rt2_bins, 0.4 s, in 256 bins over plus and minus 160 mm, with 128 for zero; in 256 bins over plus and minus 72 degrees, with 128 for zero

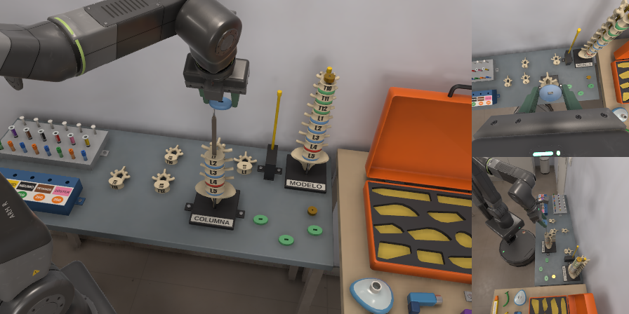R 524 53 393, 32 27 -91, 64 -77 0, 47. Base. Camera 110 -445 903, 47 50 -72, 75 -66 3

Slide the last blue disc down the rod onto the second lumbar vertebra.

0 125 138 129 128 127 130 155 128 128 128
